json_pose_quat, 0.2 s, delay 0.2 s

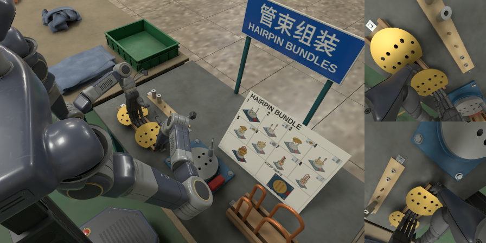R 430 88 93, -2 95 -31, -7 -31 -95, 96, tips 15 -36 106, 21 130 107, 4 130 108, -13 131 104, -30 124 85. L 430 163 94, -3 -95 -31, 7 -31 95, 96, tips 15 36 106, 21 -129 107, 4 -128 110, -13 -131 104, -31 -125 83. Base. Camera 71 -527 942, 42 50 -76, 77 -63 1
{"right": {"position": [0.430, 0.088, 0.093], "rotation": [0.587, -0.809, 0.022, 0.027], "gripper": 0.096, "thumb": [0.015, -0.036, 0.106], "index": [0.021, 0.130, 0.107], "middle": [0.004, 0.130, 0.108], "ring": [-0.013, 0.131, 0.104], "little": [-0.030, 0.124, 0.085]}, "left": {"position": [0.430, 0.163, 0.094], "rotation": [0.587, 0.809, 0.019, -0.030], "gripper": 0.096, "thumb": [0.015, 0.036, 0.106], "index": [0.021, -0.129, 0.107], "middle": [0.004, -0.128, 0.110], "ring": [-0.013, -0.131, 0.104], "little": [-0.031, -0.125, 0.083]}, "base": [0.000, 0.000, 0.000]}

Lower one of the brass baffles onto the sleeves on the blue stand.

{"right": {"position": [0.430, 0.100, 0.091], "rotation": [0.586, -0.809, 0.022, 0.027], "middle": [0.004, 0.130, 0.109], "little": [-0.030, 0.125, 0.084]}, "left": {"position": [0.429, 0.152, 0.091], "rotation": [0.587, 0.809, 0.020, -0.031], "index": [0.021, -0.130, 0.107], "middle": [0.004, -0.131, 0.108], "little": [-0.030, -0.125, 0.084]}}
